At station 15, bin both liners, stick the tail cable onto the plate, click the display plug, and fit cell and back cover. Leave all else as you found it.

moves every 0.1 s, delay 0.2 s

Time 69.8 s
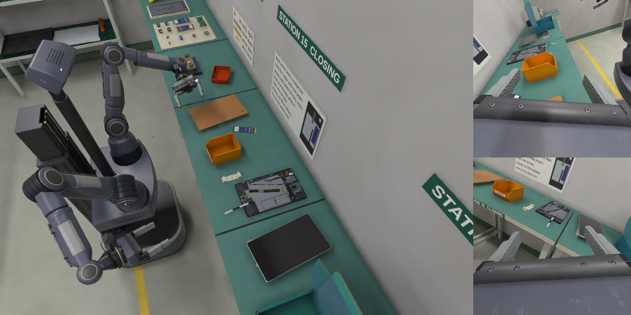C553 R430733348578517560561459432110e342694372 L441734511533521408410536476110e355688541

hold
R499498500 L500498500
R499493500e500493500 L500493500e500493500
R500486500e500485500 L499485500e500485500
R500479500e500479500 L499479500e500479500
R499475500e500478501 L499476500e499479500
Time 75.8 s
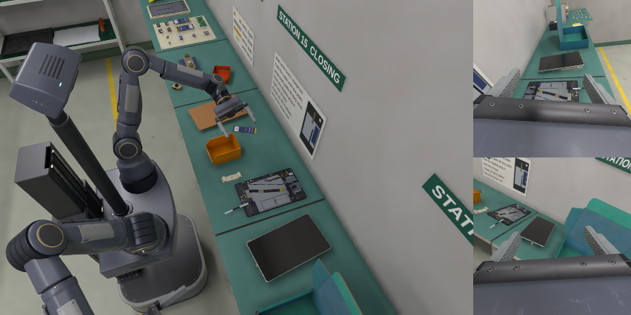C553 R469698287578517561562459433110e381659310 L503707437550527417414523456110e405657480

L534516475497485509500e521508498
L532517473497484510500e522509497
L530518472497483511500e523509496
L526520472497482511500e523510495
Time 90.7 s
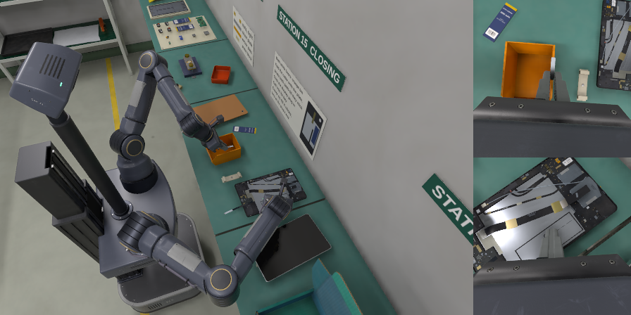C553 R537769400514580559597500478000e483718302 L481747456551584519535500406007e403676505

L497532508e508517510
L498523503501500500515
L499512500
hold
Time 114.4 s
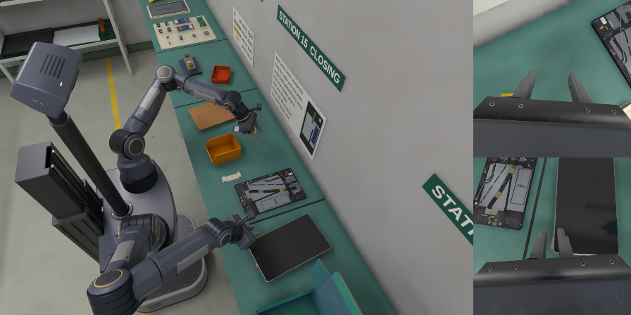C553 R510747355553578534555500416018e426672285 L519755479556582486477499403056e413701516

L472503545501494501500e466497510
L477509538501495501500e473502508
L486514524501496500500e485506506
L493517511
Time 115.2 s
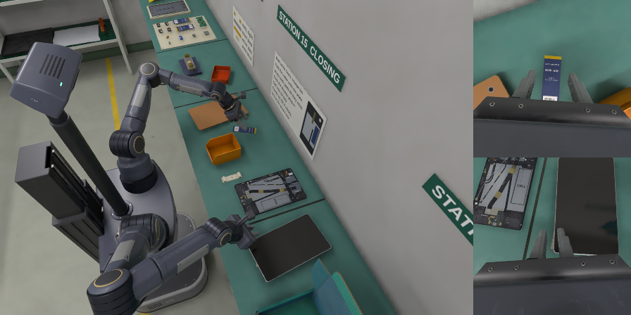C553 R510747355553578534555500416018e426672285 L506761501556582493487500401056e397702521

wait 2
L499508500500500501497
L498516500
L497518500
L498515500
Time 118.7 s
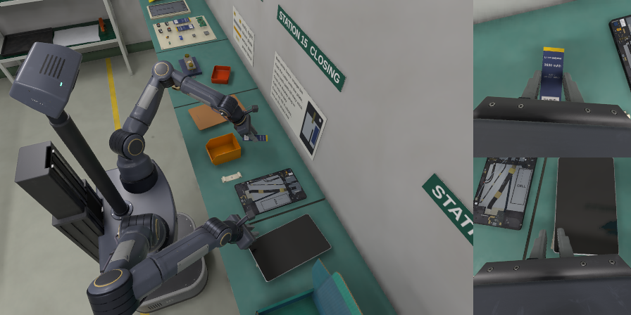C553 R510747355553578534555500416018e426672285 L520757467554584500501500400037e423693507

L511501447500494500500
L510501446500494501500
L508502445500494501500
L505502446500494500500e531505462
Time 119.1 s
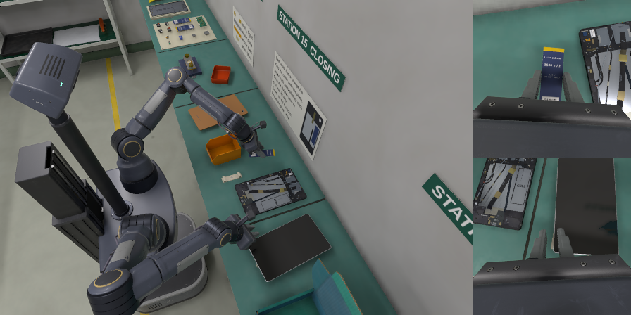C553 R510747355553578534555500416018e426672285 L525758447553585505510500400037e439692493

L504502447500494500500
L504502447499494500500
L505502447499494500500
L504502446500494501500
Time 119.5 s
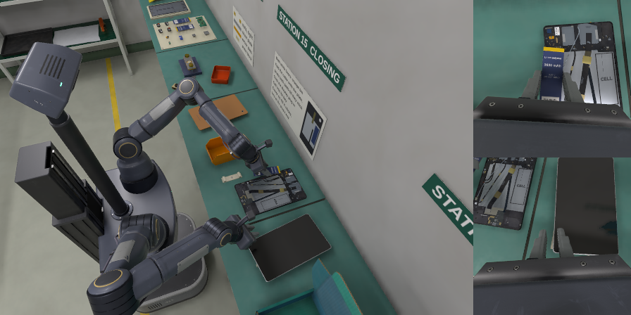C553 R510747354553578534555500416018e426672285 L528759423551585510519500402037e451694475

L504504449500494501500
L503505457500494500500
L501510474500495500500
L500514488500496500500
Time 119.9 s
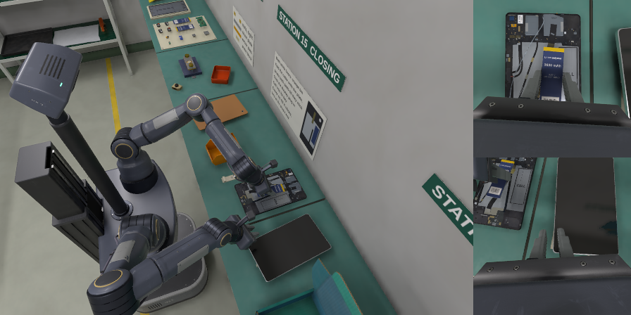C553 R510747354553578534555500416018e426671285 L531761401549586515528500404037e459697454

L500510499
hold
L499499501
hold
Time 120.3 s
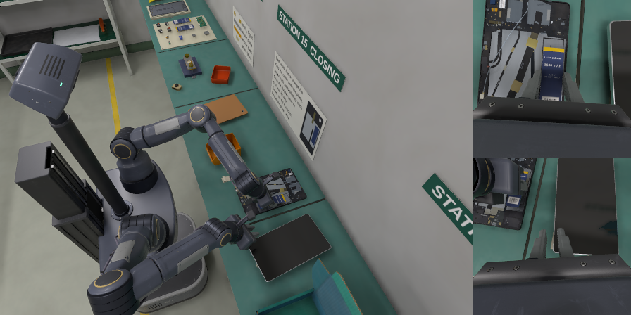C553 R510747355553578534555500416018e426671285 L531766396548586517533501405037e460700450

hold
L503502502499499501500
L507504504498499503500
L508505505498500503500
L506505504499500502500
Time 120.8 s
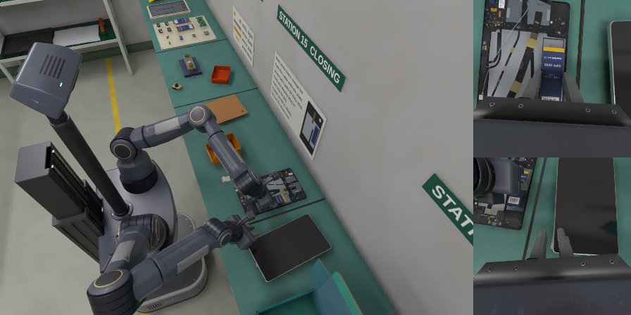C553 R510747354553578534555500416018e426672285 L532766396547587517533500406037e461701450

L505503503
L504502502
L502501501500500499500
L501500501500500498500
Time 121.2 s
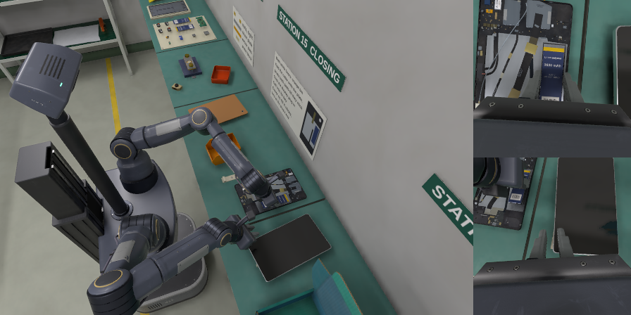C553 R510747354553578534555500416018e426672285 L536768397544588516533500406037e462703449

L500500501501500497500
L499500501501500497500
L499499500
L499499501500500499507
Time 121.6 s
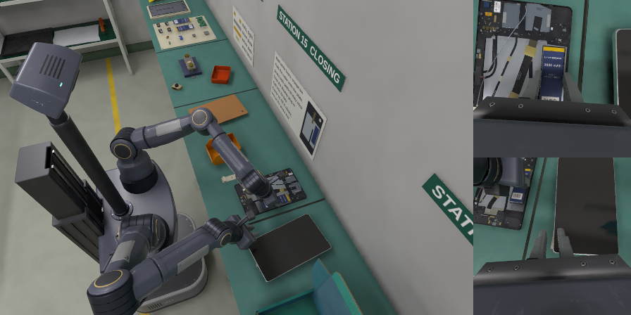C553 R510747354553578534555500416018e426672285 L536769398547587516533500406037e462703449

hold
hold
hold
L499499500
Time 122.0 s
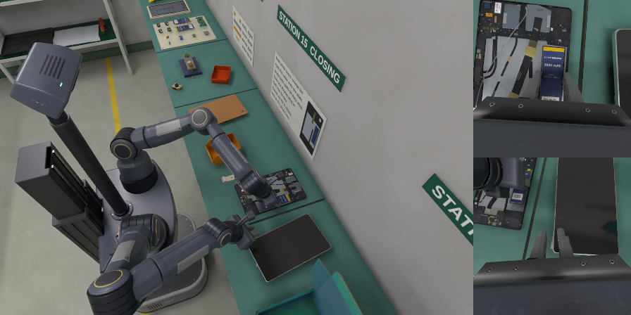C553 R510747354553578534555500416018e426672285 L536769398548586517533500406044e462703449

hold
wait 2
L499490501
L497481502500500499460
L491476508501500498460e494487511
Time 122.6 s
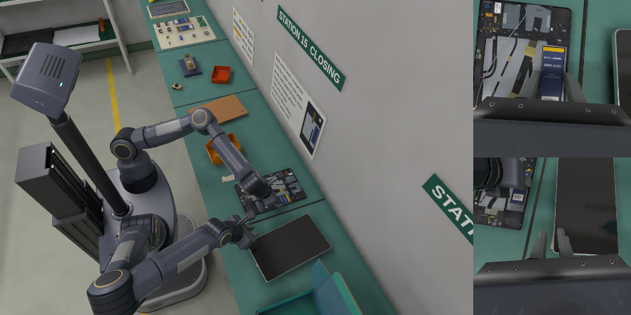C553 R510747354553578534555500416018e426672285 L536768398548586517533500406044e461702449

L484475515502500497460e491483519
L477476521502500495500e487478526
L474481522502500494500
L478487519502499495470
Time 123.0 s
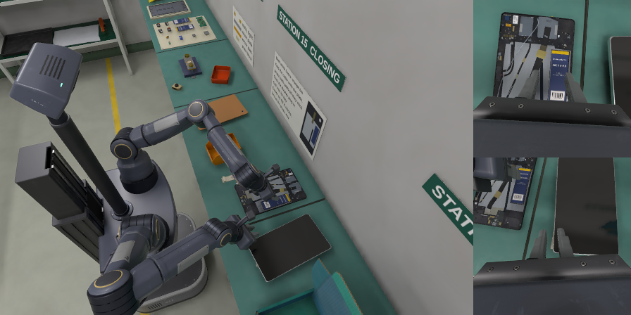C553 R510747355553578534555500416018e426672285 L530758403552583518533500406030e457695457

L485491513501499497500
L492495507
hold
hold
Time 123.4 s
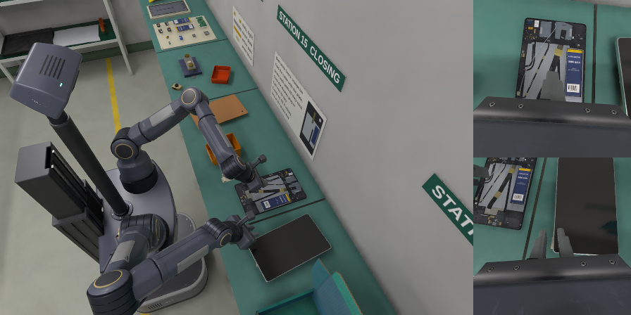C553 R510747354553578534555500416018e426672285 L524753409557580520534500406000e453689464

hold
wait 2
R497499511500500501482 L495497510
R495499523 L490495521
R492498538501501500500 L485492535499499499500
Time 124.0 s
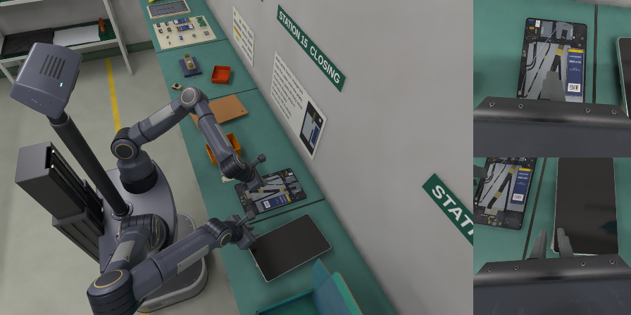C553 R510747355552578534555500416018e427671286 L523754409556580520534500406000e452688465

R490498547501501500500 L481490542
R489497552501501501500e527485531 L479489547499499499500e471487540
R490497552501501501500e538503515 L479489548499499499500e467489539
R490499552502501500500e546511512 L479491547499499500500
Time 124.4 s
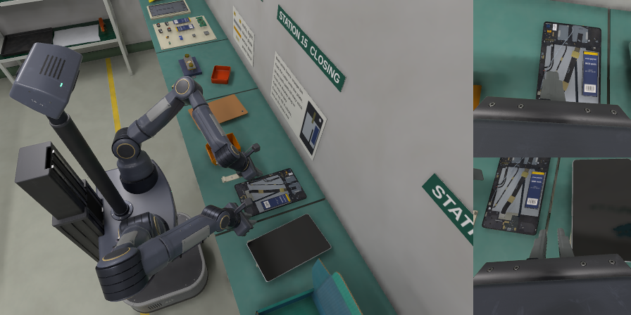C553 R507747372552578534554501416018e435661301 L517750424557580520535499406000e442682480

R490498554502501500500e550512519 L478493549499499500500
R489498555502501501500e551514526 L478494550499498499500
R489498556e549515533 L478496550499498499500
R489498555501501500500e545515539 L478497549
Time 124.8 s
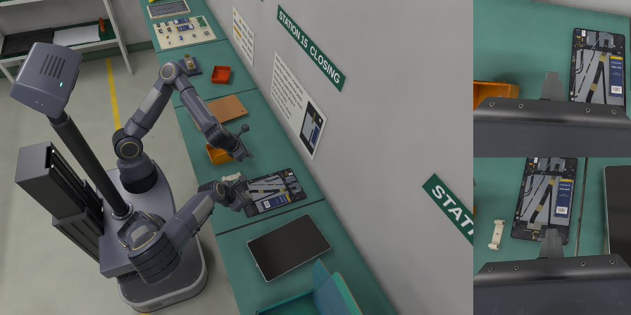C553 R503746394552578535552503415000e455666309 L508747446558579519536497407000e424677494

R489497556502501500500e541515545 L478498550499499500500
R489497554502501501500e534513548 L478499550499499499500
R489498555502501501500e528513551 L477499551499499499500
R489498555e522513553 L477499550499499499500
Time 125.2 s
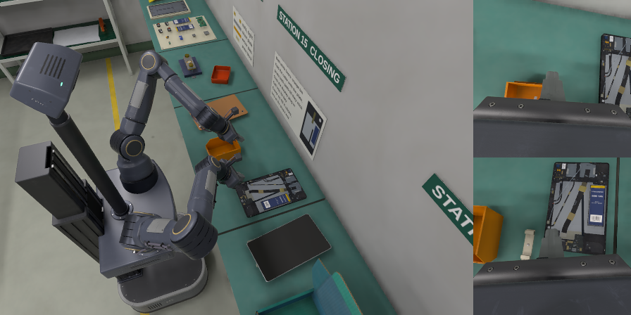C553 R499746418552578536551506414000e473672327 L498746467558579519538495408000e404672502

R489498554501501500500e517513554 L478500550499498499500
R489498555501501501500e512513555 L478500551499498499500
R490499553502501501500e506513552 L478502549
R490499552502501500500e502513551 L478504549499499499500
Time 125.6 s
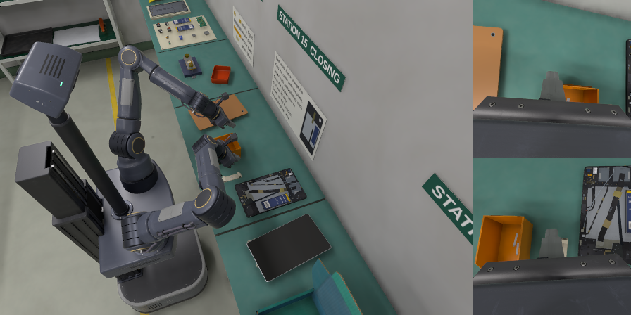C553 R495746442551578536549508413000e480678351 L489746489559578519539493408000e384669503

R490499554502501500500e498514552 L478505550499498499500
R490499554502501500500e494515551 L478507550
R490499553502501501500e491516550 L478509549499499499500
R490498552502501501500e487516548 L478511547499499499500
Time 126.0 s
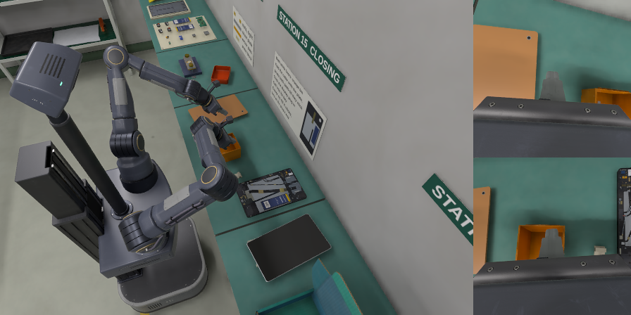C553 R490746466551578536547510412000e479684373 L480748511560578519541491409000e371671504

R490499553502501500500e483517548 L478511547499499499500
R490502553502501500500 L478511548499499500500
R490505551502501500500 L479511548499499500500
R492516543 L480511545500499499500
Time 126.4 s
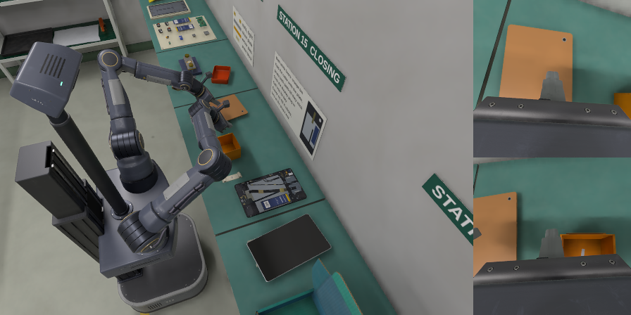C553 R486746489551578537545512412000e472691394 L470753532561577518542488410000e360682511

R494526534502500500500 L481510542500499499500
R496527521 L485507532500499499500
R498521511 L490504522
R499511503501500500500 L494502510500499500500
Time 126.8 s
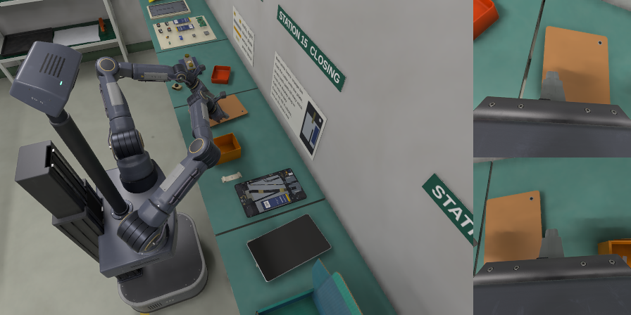C553 R483755507551578537544513411000e464701408 L462758551561577518543486411000e354695515

hold
L499499499
hold
hold
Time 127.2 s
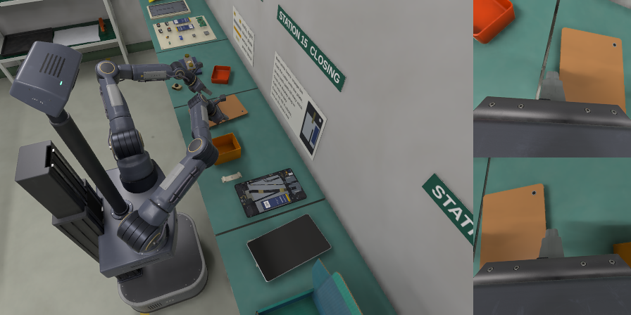C553 R483759509551577538544514411000e464703409 L460759556561577518544486411000e353696516

hold
L500498498
R500499498 L501498497
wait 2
R499499498
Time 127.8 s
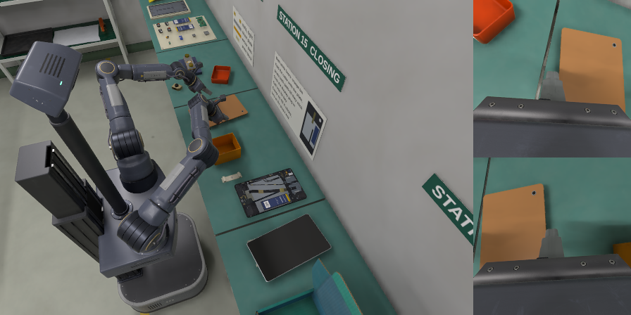C553 R483759508551577538544514411000e464703409 L460759555561577518544486411000e353696516

hold
R499503499 L499503498
R498511499 L498512498
R498519499 L498519497
R498521500 L498521496
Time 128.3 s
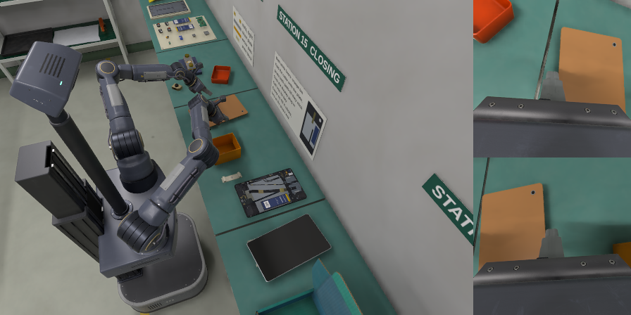C553 R482761508551577538544514411000e464704409 L460761555561577518544486411000e353697516

R497516502 L499516494
R496508504 L501508492
R496501506 L502502491
R496500506 L503499492
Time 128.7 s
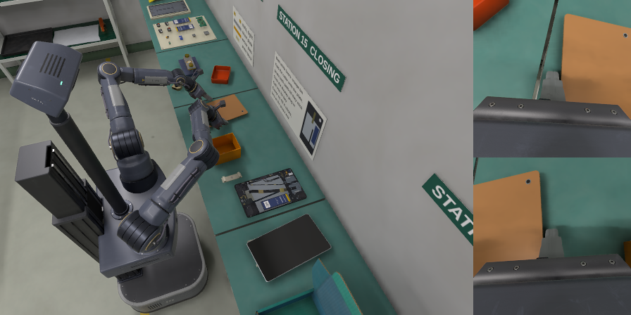C553 R481768510551577538544514411000e463707411 L460769553561577518544486411000e354699517

R497499504 L502499494
hold
hold
hold
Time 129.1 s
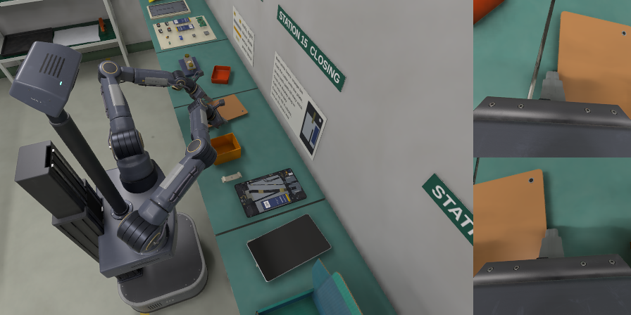C553 R481768511552577537544513411000e462708413 L460769552561577519545487412000e355697516

R496492502 L503492494
R496484502 L503483493
R496473501 L504473491
R497466499 L504467489
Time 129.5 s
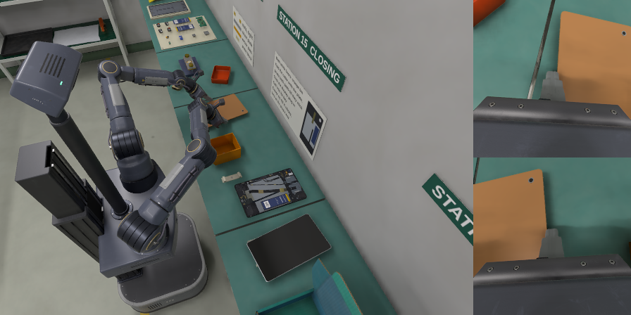C553 R481764511552577536543513411000e461707413 L460764552560577520545487412000e354695516

R499462494502499500500 L507463485
R502463489 L510463479
R507471478 L516471469e507484493
R511482469501500501500 L520482460499502499500e512484494
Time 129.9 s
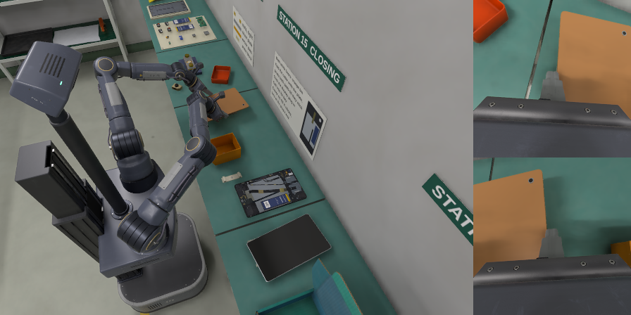C553 R484750506552577537543513411000e463699408 L463750547560577520545488412000e355688512

R514492464501501501500 L523491455499503499500
R514496463 L523496454
R514498462502500501500 L523498453498503499500
R514498462e520492464 L523498453
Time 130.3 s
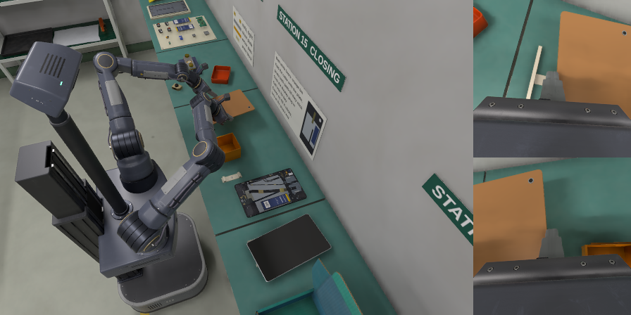C553 R490747492553577535542513410000e472692394 L470748533561577519544488411000e361679508

R514499462501500501500e518494464 L523498453
R515499462 L523498453499502499500
R514498463502500500500 L522498454499503499500
R515498462502501500500 L523498452
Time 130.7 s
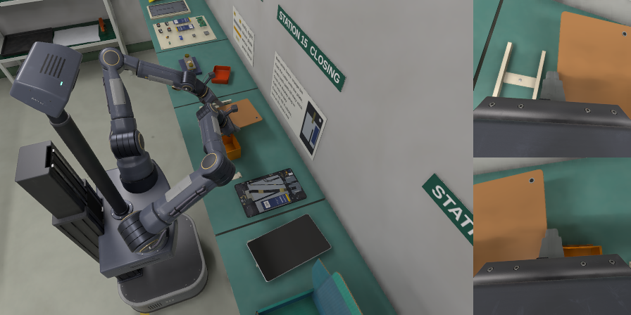C553 R498747475553577535540513409000e480688378 L479748516561577518542488410000e371672505

R515498462 L522498452
R515498462501500501500 L523497453498503499500e528503503
R514498463501500501500 L523497453e529507506
R514499463 L522498454499503499500e532507504
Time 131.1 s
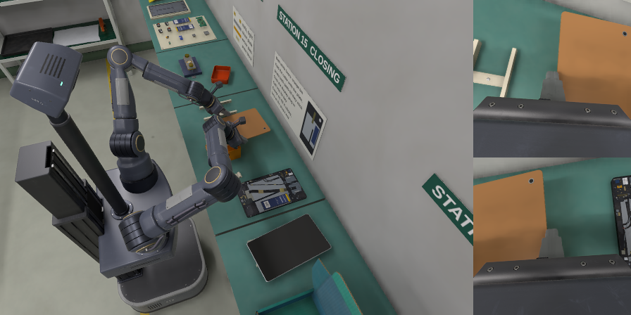C553 R506747457554577534538513409000e483684362 L488748499561577517540488409000e382670503

R515498462502500501500 L522498452e534507502
R515498463 L522498453
R515498464501500500500e497498463 L522498454498502499500
R515499463501500500500e496499464 L522498453498503499500
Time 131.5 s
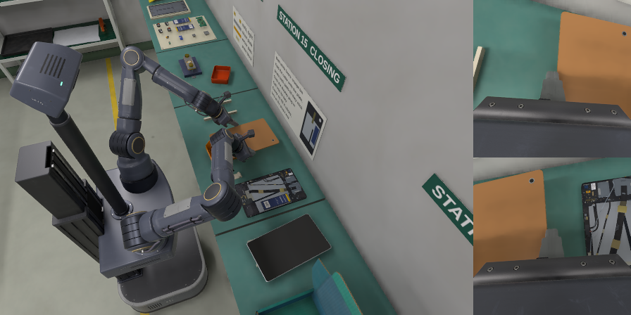C553 R514747440555577533537513408000e483681345 L497748482561577516539488409000e395672504

R515499463502500501500 L522498453
R514498464502500501500 L522498453499503499500
R515498463 L522498452
R515498464501500500500 L521498453498503499500
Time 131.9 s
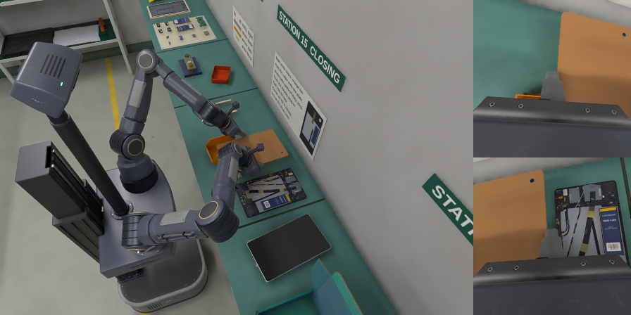C553 R523748423555577532535513407000e479679330 L506748465562577515537488408000e411675501

R515498464502501500500e488500470 L521498453e538513485
R515498464 L521498453
R515500464 L521500454499502499500
R514502466501500500500 L520502455499503499500
